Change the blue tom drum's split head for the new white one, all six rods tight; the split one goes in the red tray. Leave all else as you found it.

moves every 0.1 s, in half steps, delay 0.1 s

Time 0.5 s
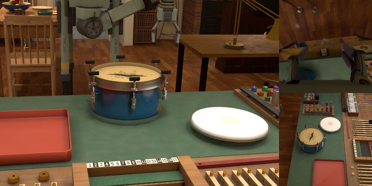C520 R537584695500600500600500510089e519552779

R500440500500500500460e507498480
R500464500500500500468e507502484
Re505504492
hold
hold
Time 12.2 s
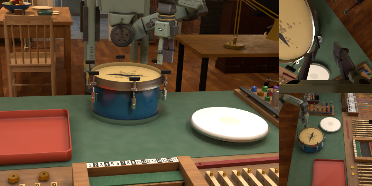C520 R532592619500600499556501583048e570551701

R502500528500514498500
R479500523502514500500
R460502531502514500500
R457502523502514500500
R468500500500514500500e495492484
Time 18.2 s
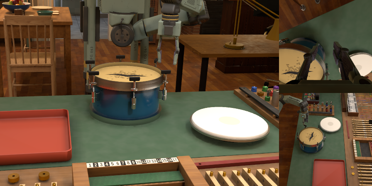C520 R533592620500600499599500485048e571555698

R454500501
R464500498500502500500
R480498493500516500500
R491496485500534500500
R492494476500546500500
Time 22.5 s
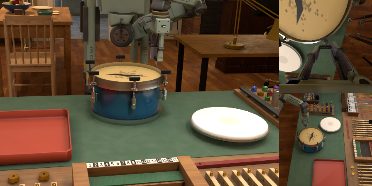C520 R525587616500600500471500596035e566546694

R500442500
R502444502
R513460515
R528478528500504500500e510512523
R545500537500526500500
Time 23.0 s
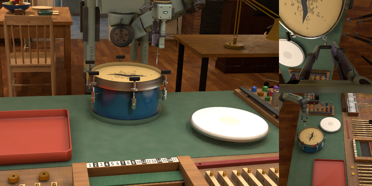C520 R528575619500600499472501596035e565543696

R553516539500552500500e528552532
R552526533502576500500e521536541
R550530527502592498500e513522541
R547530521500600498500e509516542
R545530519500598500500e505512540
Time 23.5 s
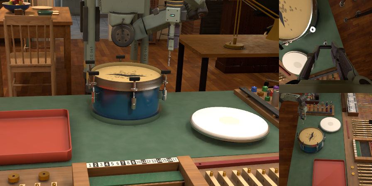C520 R541581627500600499539501592035e570553707

R543530519500598500500e501508540
R543530519500598498500e503512538
R545530519500600498500e502512536
R545530519500602498500e499504538
R545532519500600500500e500512534
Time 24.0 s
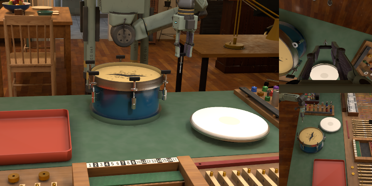C520 R553589632500600499596500527035e571555717

R543530519500598500500e500514530
R545532519500600498500e498510530
R545530519500598498500e500516528
R543536519500596498500e500516528
R541546517500592498500e502522526
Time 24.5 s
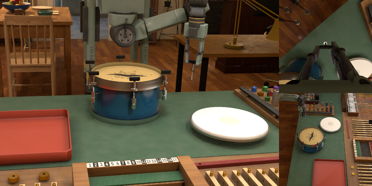C520 R565598637500600499582500443035e571560725

R531558512500570498500e505532520
R519562509500542500500e509544511
R508544503500522500500e506530504
hold
hold
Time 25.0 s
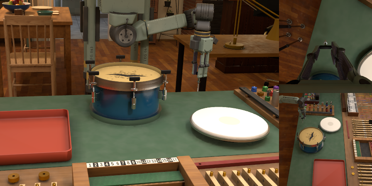C520 R569609639500600500556500417035e572567728

hold
R500516500
R500532500
R500534500
R500524500
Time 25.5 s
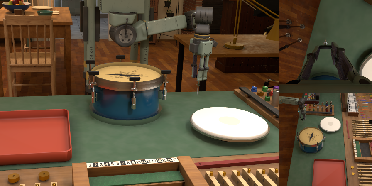C520 R569614639500600500556500417035e573569728

R500512500
hold
hold
R506504506
R515502509
R521504515e495496514
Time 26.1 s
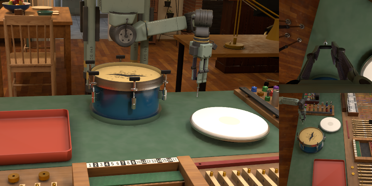C520 R570615639500600499556499417035e573571729

R527506518
R532512522
R534516524
R532524522
R532528522
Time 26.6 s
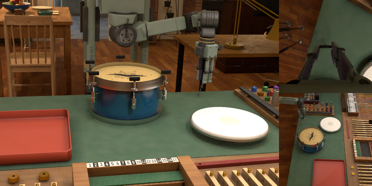C520 R577618645500600499556499417035e572573734

R529534520
R525536518
R519536513e497510512
R515538509e498510506
R511534507
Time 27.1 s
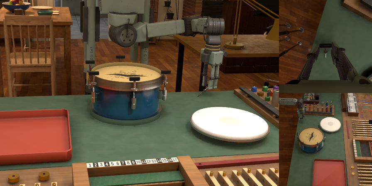C520 R584627649500600499556500417035e571577738

R506530504
R504522502
R502512502502500500510
hold
R500502500
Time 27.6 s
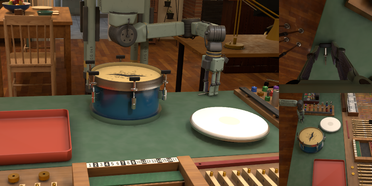C520 R585632650500600500556500417038e571580739

hold
hold
hold
R500472500
R496444498
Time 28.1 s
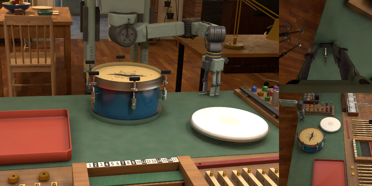C520 R585631650500600500556500417045e571579738

R483426487e499458490
R466424476
R448424465500500500500
R433424456e499434460
R427428453e491414456
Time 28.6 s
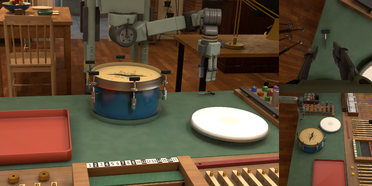C520 R575611643500600500556500417045e571567732

R427428451e491424453
R427428451e492442446
R429430451e500466440
R428432447500502500500
R430438438500504500480
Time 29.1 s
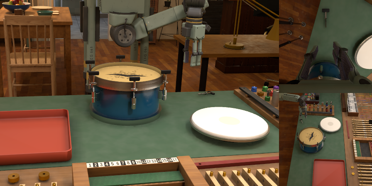C520 R556592630501600500555500417045e570552716

R437454426500510502500
R444468411500516502500e488476403
R451486401498520500500e483484395
R457496395498524500500e481494393
R461500392498526500500e477502389
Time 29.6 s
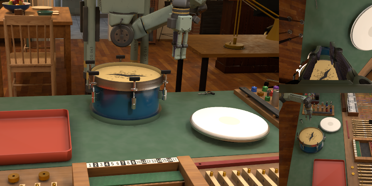C520 R541584607500600500543500409025e566546690

R463500396498526500500e471504394
R463502400498524500500e465506402
R468502408498522498500e462506412
R477502429498518498500e470506434
R485502453498512500500e479504457
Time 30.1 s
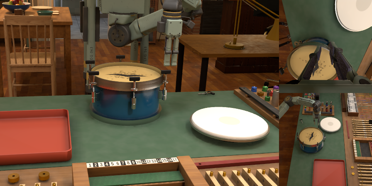C520 R532584582500600501523501403025e557548666

R495502478e491502481
hold
hold
hold
hold
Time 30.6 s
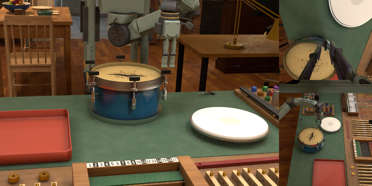C520 R531585580500600500521500402025e556548663

hold
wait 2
R500518500500502500500
R500534498
R500538498
R500530500
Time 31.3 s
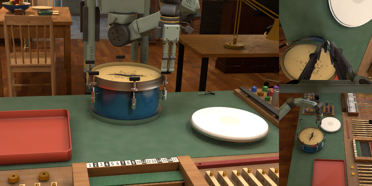C520 R531590579500600500520500402025e557551663

R502516500
R502506500
R500502500
R498500500500500500474
R500500500
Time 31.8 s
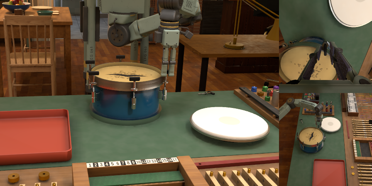C520 R531592580500600500520500402025e558552663

hold
hold
hold
hold
hold
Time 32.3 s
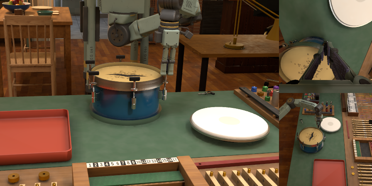C520 R531592580500600500521500402007e558552664

hold
R500500500500494498500
R500500500500456500500e494484504
R500500500500412500500
R500500500500388500500
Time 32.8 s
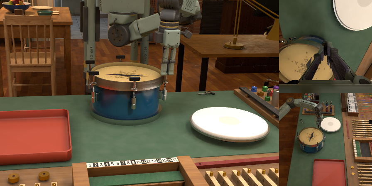C520 R531592580500600500549500413007e557550664

R500500500500386500500e498494500
R500500498500386500500
R500500498500384500500e500498500
R500500498500386500500
R500500498500388500500
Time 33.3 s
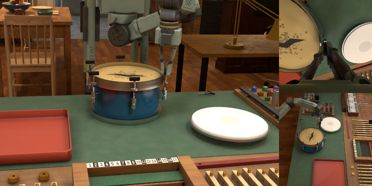C520 R531592580500600500600500498007e557548665

R500500498500388500500e500504498
R500500498500386500500
R500500498500386500500e502508498
R502500498500394500500e504510500
R502500498500432500500
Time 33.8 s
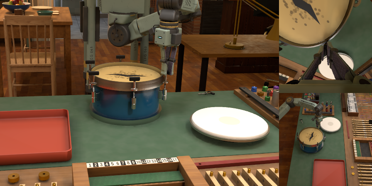C520 R531592580500600500556500583007e557549664

hold
hold
hold
R502500500500500500540
R502500500500500500540
R502500500500500500540
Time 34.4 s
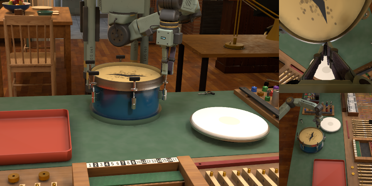C520 R531592580500600500546500589009e557549664

R500500500500500500537
R498500500
hold
hold
hold
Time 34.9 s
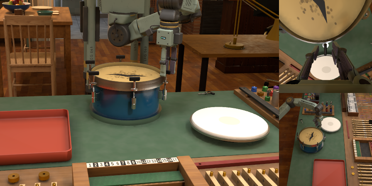C520 R531592580500600500546500589048e557549664

R514500499500504500500
R536500500500510500500
R544500505500512500500
R533500516500512500500
R526500526500514500500
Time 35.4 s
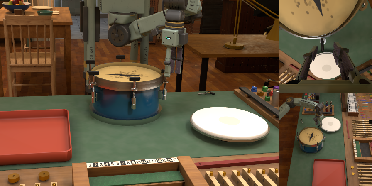C520 R538592580500600500551500586048e559551667

R524500534500514500500
R518500535500514500500e516496535
R504500528500514500500
R479500523500514500500
R462500531502514500500
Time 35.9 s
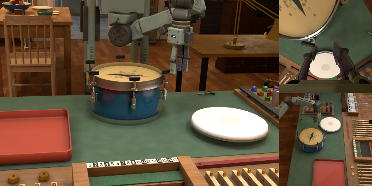C520 R541592588500600499562501579048e563551674

R457500523502514500500
R466500502500514500500
R474500478500514500500
R474502466502514500500
R479502461500514500500
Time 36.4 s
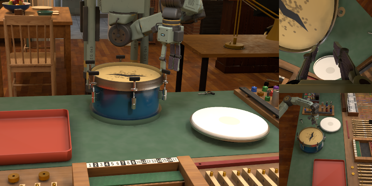C520 R533592589500600500571500570048e561551671

R496500466500512500500e486502475
R520500467500512500500e489504479
R539500455500514500500e486506471
R544500461498514500500
R535500486498512500500
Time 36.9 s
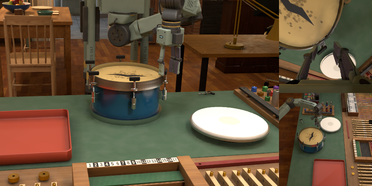C520 R536592579500600500579500561048e558552663

R531500512498512498500
R538498526500512498500
R532500528500514500500
R514500525500514500500
R490500529500514500500
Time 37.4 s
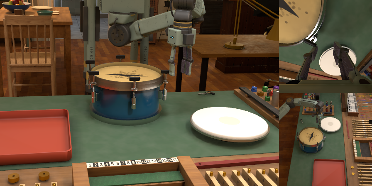C520 R544592582500600499586501551048e562554668

R477500544502514500500e512492533
R468500538502514500500
R471498514500514500500
R469500490500514500500
R462500478500514500500
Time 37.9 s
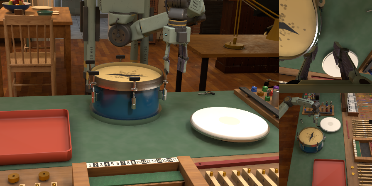C520 R538592589500600499592500540048e563553672

R466500472500514500500
R484500469500514500500
R505502460500512500500
R516502445500512502500e475502456
R525502450500512500500
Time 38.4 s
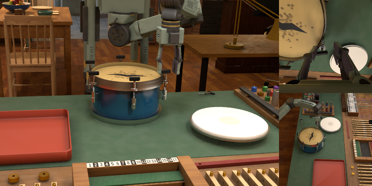C520 R534592581500600500596500528048e558554663

R528500474500514500500
R534498498498514500500
R543498507498512498500
R539500513500512498500
R523500519500514500500
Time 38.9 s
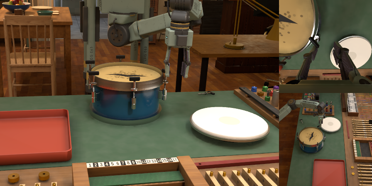C520 R542592576500600500599500517048e559556662

R504500532500514500500
R495500550500514498500e523496545
R487498549500514500500
R478498526500514500500
R466500500502514500500
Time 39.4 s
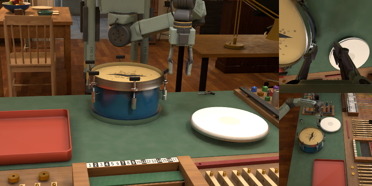C520 R542592585500600499600500504048e563556670

R455502493502514500500
R459502493500510502500
R478502495500506502500
hold
R500500500
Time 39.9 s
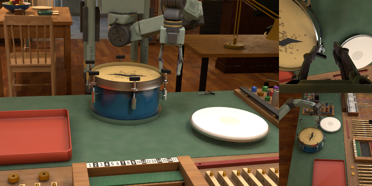C520 R535592585500600500600500495048e562556667

hold
R500500494500502500500
R497500482500508500500
R495500462500512500500e480494467
R496500440500512500500
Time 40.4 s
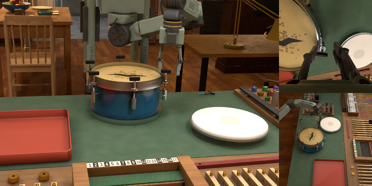C520 R534592581500600500599500490048e560556664

R504500444500510498500
R516500467
R533500488
R546500497498500500500
R544500505
